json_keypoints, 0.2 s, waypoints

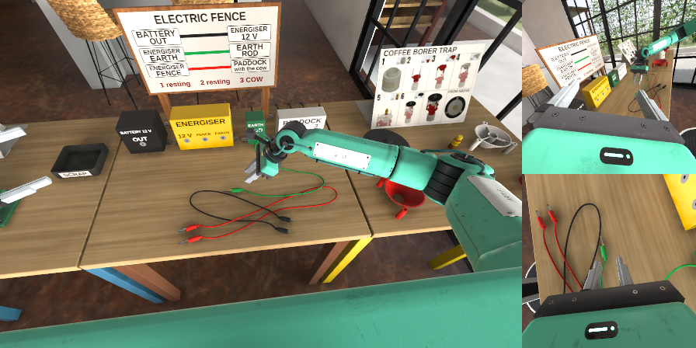R 589 -21 77, 7 58 -81, 100 -10 1, 28. L 488 415 336, 54 -84 -7, -79 -47 -40, 110. Base. Camera 128 -7 692, 60 -7 -80, -11 -99 0
{"right": {"points": [581.4, -89.9, 174.7, 565.4, -18.3, 76.8, 613.4, -23.0, 77.4]}, "left": {"points": [423.4, 516.2, 344.1, 436.8, 384.8, 309.6, 539.1, 446.0, 361.6]}, "base": [0.0, 0.0, 0.000]}

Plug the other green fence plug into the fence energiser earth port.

{"right": {"points": [578.7, -81.2, 162.8, 557.7, -11.0, 64.9, 605.8, -12.3, 65.4]}, "left": {"points": [423.4, 516.4, 344.1, 436.8, 385.0, 309.5, 539.0, 446.1, 361.6]}}
